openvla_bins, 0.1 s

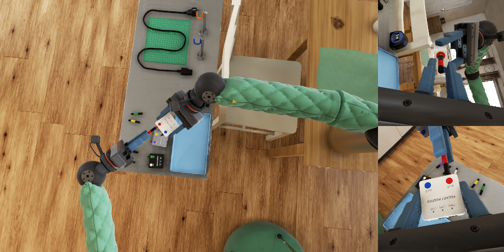R -73 -3 817, -63 49 60, -61 -79 1, 57. L -143 31 814, 80 -60 11, 29 21 -94, 17. Camera 1028, -1 -15 -99

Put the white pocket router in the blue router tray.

128 128 128 128 128 128 110 128 128 128 128 127 127 1
